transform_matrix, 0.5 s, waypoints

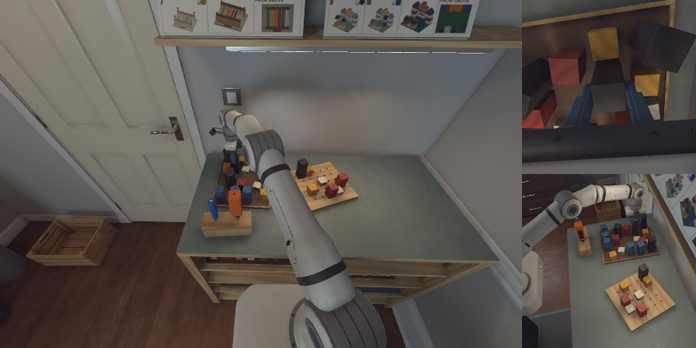R 740 291 99, 0 0 -100, 100 -8 0, 36. Base. Camera 4 151 755, 69 1 -72, 1 -100 0
matrix: 0.079 0.997 -0.002 0.740 0.997 -0.079 -0.003 0.291 -0.003 -0.002 -1.000 0.099; gripper: 0.036
base: 0.000 0.000 0.000

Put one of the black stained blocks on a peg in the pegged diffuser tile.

matrix: 0.083 0.997 -0.001 0.738 0.997 -0.083 -0.002 0.280 -0.002 -0.001 -1.000 0.190; gripper: 0.028
